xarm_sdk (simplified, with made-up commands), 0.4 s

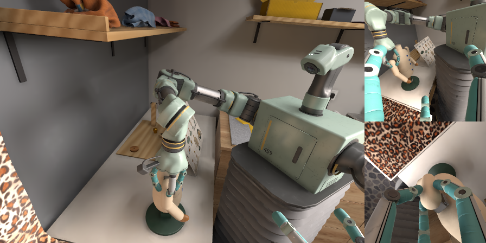R 488 -73 292, 5 2 -100, -31 -95 -3, 28, tips 0 -14 146, 25 10 149, -23 10 149. L 353 215 405, -28 -96 -7, -90 23 37, 142, tips 0 82 147, 71 -41 147, -71 -41 147. Base. Camera 670 281 731, -45 -76 -47, -88 47 8
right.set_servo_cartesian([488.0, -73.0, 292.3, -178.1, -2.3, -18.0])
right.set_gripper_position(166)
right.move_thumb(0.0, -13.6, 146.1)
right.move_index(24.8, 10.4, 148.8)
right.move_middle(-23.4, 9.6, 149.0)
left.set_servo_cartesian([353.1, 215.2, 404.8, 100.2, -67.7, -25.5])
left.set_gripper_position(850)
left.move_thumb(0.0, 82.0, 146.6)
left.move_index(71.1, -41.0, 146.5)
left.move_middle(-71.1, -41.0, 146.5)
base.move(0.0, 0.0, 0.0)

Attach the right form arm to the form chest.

right.set_servo_cartesian([487.2, -74.4, 324.4, -178.1, -2.0, -18.0])
right.set_gripper_position(213)
right.move_thumb(0.0, -17.9, 146.3)
right.move_index(28.4, 13.6, 148.7)
right.move_middle(-27.6, 12.2, 148.9)
left.set_servo_cartesian([353.3, 215.3, 404.7, 100.3, -67.6, -25.7])
